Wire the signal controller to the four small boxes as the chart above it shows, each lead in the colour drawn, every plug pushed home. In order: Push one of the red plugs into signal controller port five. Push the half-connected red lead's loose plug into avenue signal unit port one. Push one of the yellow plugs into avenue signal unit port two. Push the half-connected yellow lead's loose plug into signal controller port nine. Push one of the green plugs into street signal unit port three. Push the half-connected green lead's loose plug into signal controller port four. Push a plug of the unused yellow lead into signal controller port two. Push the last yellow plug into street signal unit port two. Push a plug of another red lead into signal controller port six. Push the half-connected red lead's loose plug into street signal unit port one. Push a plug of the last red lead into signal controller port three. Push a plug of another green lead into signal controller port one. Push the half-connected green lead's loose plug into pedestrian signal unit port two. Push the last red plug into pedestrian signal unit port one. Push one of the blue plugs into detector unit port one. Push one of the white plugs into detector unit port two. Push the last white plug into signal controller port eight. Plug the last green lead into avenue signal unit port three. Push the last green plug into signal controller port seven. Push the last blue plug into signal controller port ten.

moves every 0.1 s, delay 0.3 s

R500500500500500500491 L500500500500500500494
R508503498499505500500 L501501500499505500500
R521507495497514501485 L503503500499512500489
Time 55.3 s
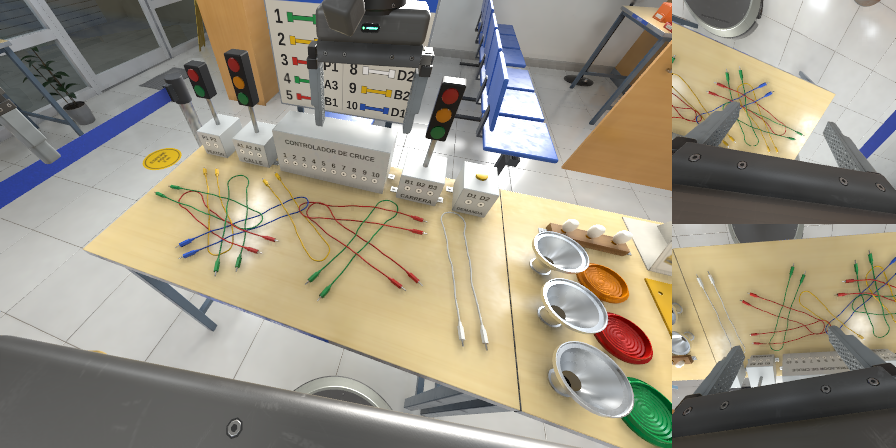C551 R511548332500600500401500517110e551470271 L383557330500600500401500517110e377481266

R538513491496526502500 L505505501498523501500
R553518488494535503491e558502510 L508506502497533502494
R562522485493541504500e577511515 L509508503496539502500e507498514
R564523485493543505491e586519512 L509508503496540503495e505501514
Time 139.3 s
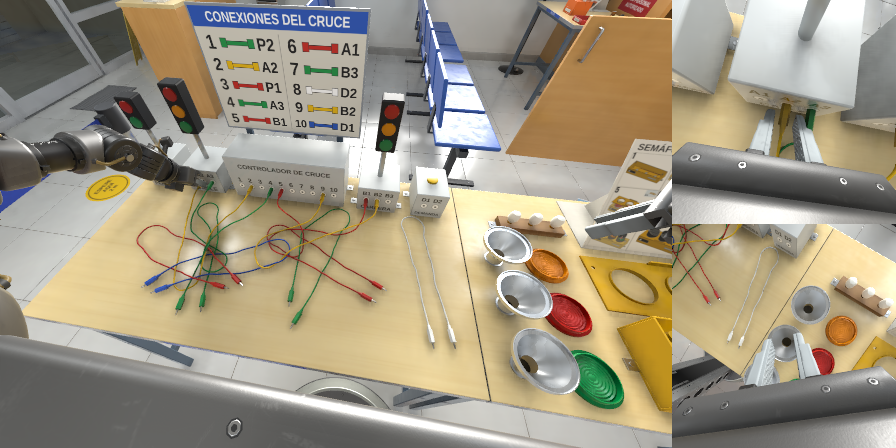C551 R609583312476591534582500558026e656524235 L391641406510583554598500482025e371554315

L499487494
L499474486499501500500
L502467470499506500500
L509469457499514501500e472481464
L524479455499526501500e478486470
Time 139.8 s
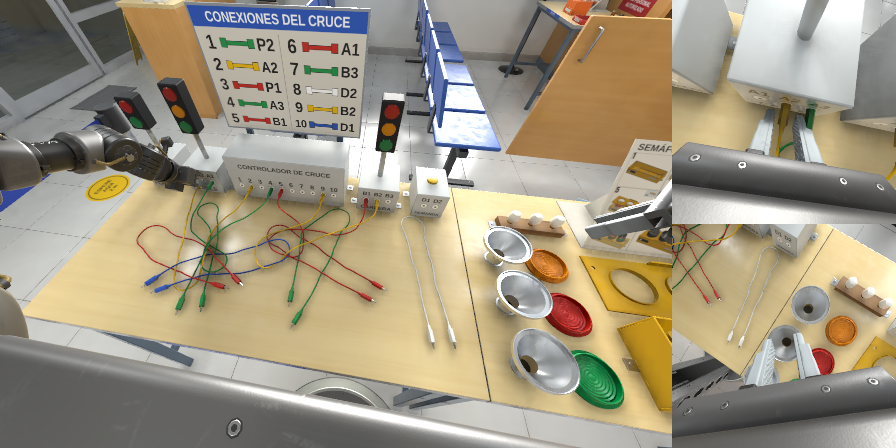C551 R609583312476591534582500558026e656524235 L391638405510583554598500483025e368551312

L539491463498537500500
L547499468497544500500
L548499470498546501500
L548498469498546501500e508497512
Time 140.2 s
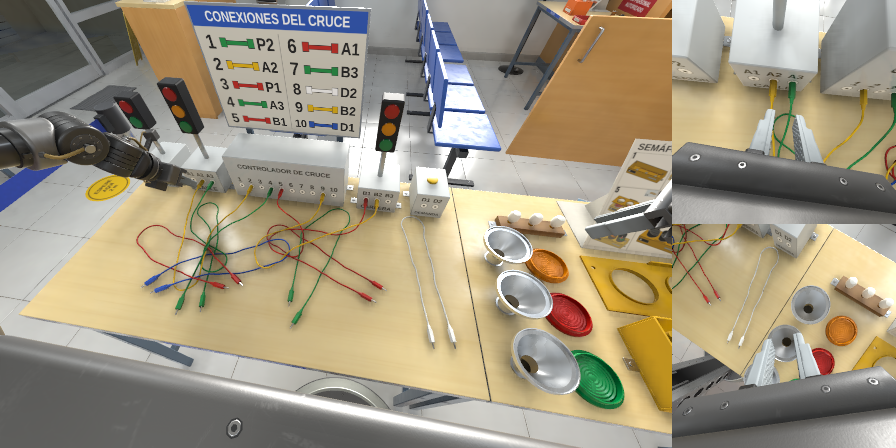C551 R609582313476591535582500558026e656524236 L397627390522584550591501459025e360546302

L546498467498546501500
L545498466498545502500
L544498467499545502500
L544498467499546502500
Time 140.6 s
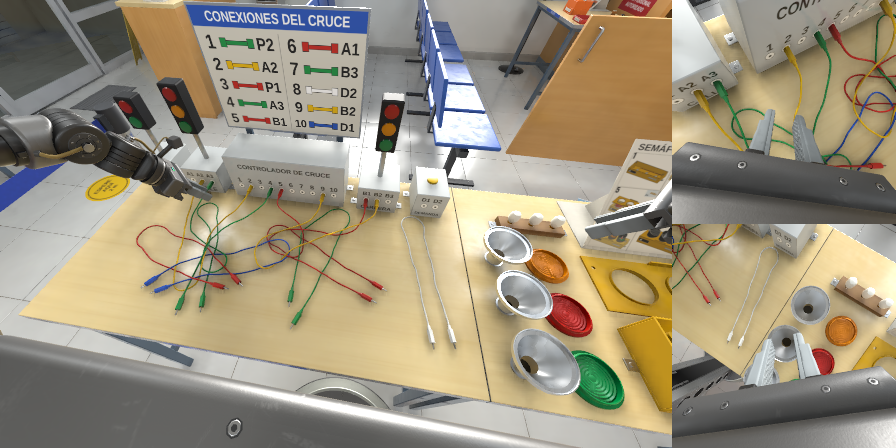C551 R609583313476591534582500558026e656524235 L415627377544586526549501413025e362545305

R501500500 L543499466499546502500
L542498466500545502500
L540498468500544501500e543481532
L537498470500542501500
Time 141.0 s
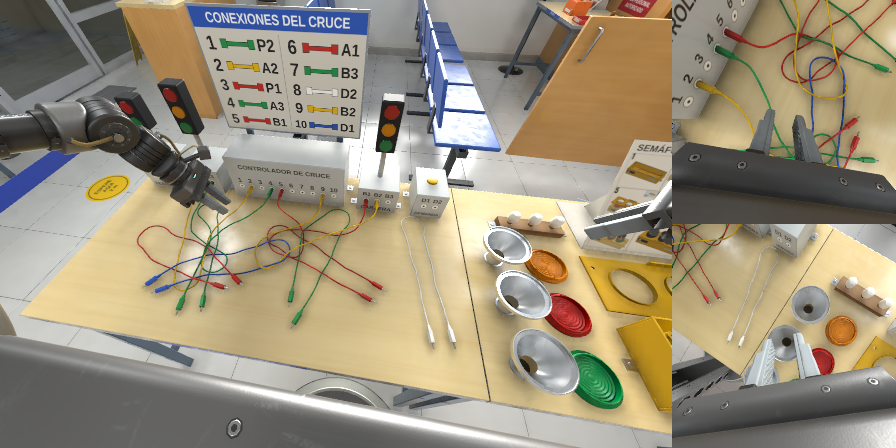C551 R609583312476591534582500558026e656524235 L433627363548587495489501401025e373540316

L532498474500538502500
L524498480500529501500
L516499486500519501500
L507500493500509500500
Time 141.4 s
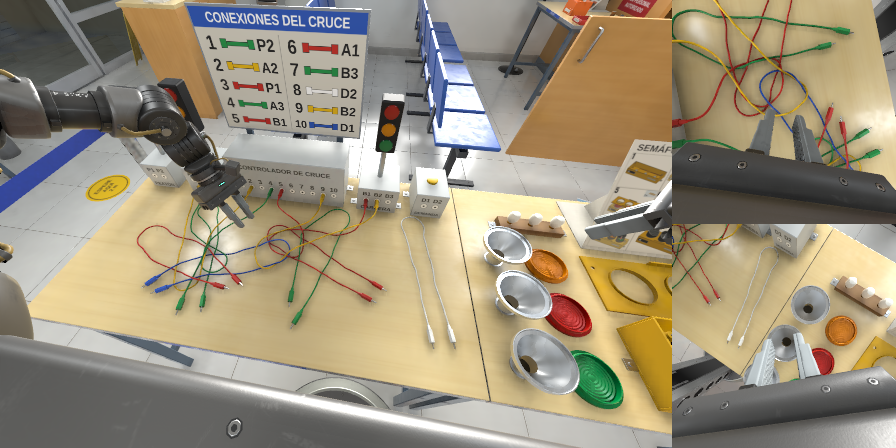C551 R609583312476591534582500558026e656524235 L448626350535589470435500424025e390533327

hold
hold
L500500500500500500500
hold
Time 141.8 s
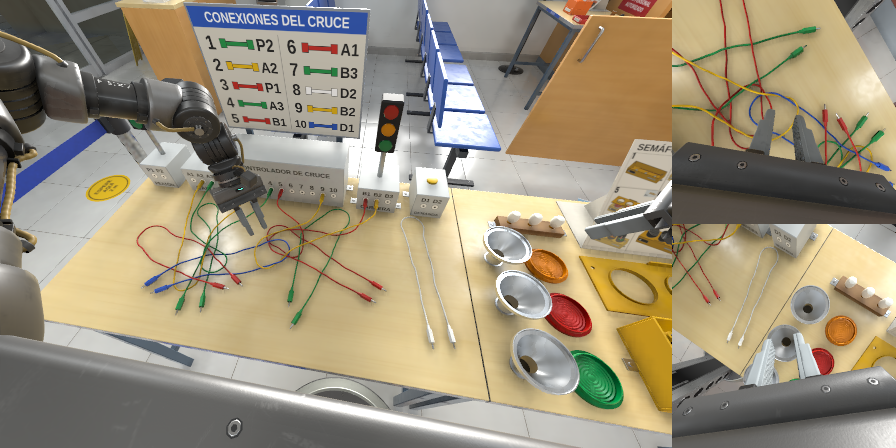C551 R609583312476591534582500558026e655524235 L453625346526589463418500442025e396531330

hold
B500500501
B500500511
B500500528
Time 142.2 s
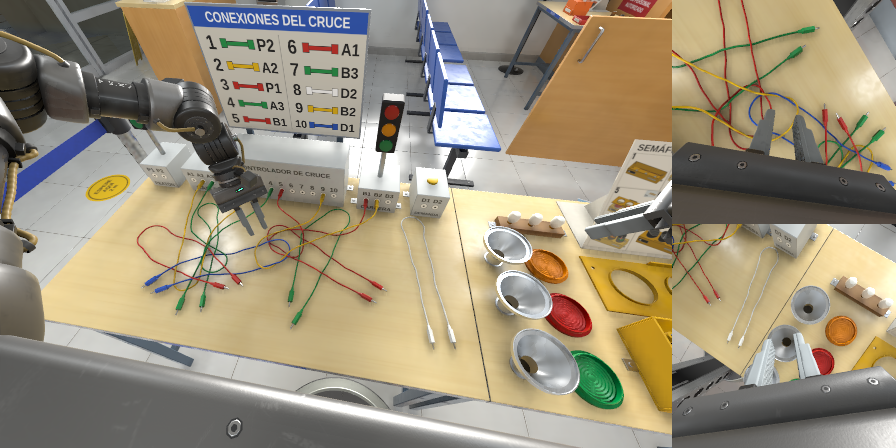C551 R609583312476591534582500558026e656524235 L454626345526589463418500442025e397531330

R498500501 L498500500 B500500547
B500500557
B500500558
L499500500 B500500548
